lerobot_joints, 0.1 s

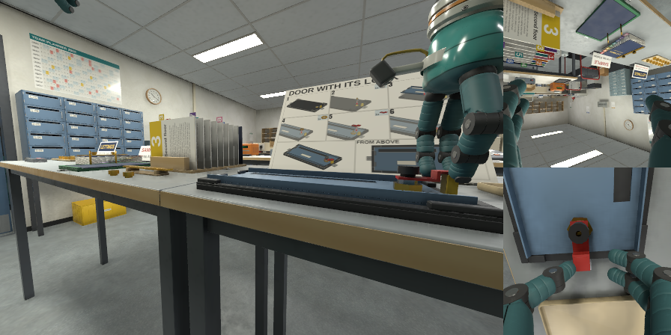R joints 132 47 -80 102 107 -88 77, 460 -14 44, 0 0 -100, 99 10 0, 34, tips 0 -21 143, 12 31 146, -12 31 146. L joints 167 34 51 126 88 98 -15, 205 578 335, 65 58 -50, -63 78 8, 126, tips 0 75 145, 12 -74 147, -12 -74 147. Torso joints 356. Base. Camera 165 53 61, 81 58 -9, 58 -81 0
{"right_j1.pos": 131.6, "right_j2.pos": 47.4, "right_j3.pos": -80.5, "right_j4.pos": 101.5, "right_j5.pos": 107.1, "right_j6.pos": -88.5, "right_j7.pos": 76.5, "right_grip.pos": 27, "right_thumb_x.pos": 0.0, "right_thumb_y.pos": -20.8, "right_thumb_z.pos": 143.3, "right_index_x.pos": 11.5, "right_index_y.pos": 31.0, "right_index_z.pos": 146.4, "right_middle_x.pos": -11.5, "right_middle_y.pos": 30.6, "right_middle_z.pos": 146.3, "left_j1.pos": 167.1, "left_j2.pos": 34.0, "left_j3.pos": 51.1, "left_j4.pos": 125.6, "left_j5.pos": 88.3, "left_j6.pos": 98.0, "left_j7.pos": -14.6, "left_grip.pos": 100, "left_thumb_x.pos": 0.0, "left_thumb_y.pos": 75.1, "left_thumb_z.pos": 145.4, "left_index_x.pos": 11.5, "left_index_y.pos": -74.0, "left_index_z.pos": 146.6, "left_middle_x.pos": -11.5, "left_middle_y.pos": -74.0, "left_middle_z.pos": 146.6, "t1.pos": 355.7, "forward.pos": 0.0, "left.pos": 0.0, "turn_left.pos": 0.0}

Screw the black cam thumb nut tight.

{"right_j1.pos": 131.7, "right_j2.pos": 47.7, "right_j3.pos": -80.2, "right_j4.pos": 102.0, "right_j5.pos": 106.9, "right_j6.pos": -88.3, "right_j7.pos": 77.3, "right_grip.pos": 14, "right_thumb_x.pos": 0.0, "right_thumb_y.pos": -4.8, "right_thumb_z.pos": 136.3, "right_index_x.pos": 11.5, "right_index_y.pos": 31.2, "right_index_z.pos": 146.4, "right_middle_x.pos": -11.5, "right_middle_y.pos": 31.4, "right_middle_z.pos": 146.3, "left_j1.pos": 166.9, "left_j2.pos": 33.9, "left_j3.pos": 51.3, "left_j4.pos": 125.6, "left_j5.pos": 88.4, "left_j6.pos": 97.9, "left_j7.pos": -14.5, "left_grip.pos": 100, "left_thumb_x.pos": 0.0, "left_thumb_y.pos": 75.1, "left_thumb_z.pos": 145.4, "left_index_x.pos": 11.5, "left_index_y.pos": -74.0, "left_index_z.pos": 146.6, "left_middle_x.pos": -11.5, "left_middle_y.pos": -74.0, "left_middle_z.pos": 146.6, "t1.pos": 355.7, "forward.pos": -0.1, "left.pos": -0.1, "turn_left.pos": 0.0}
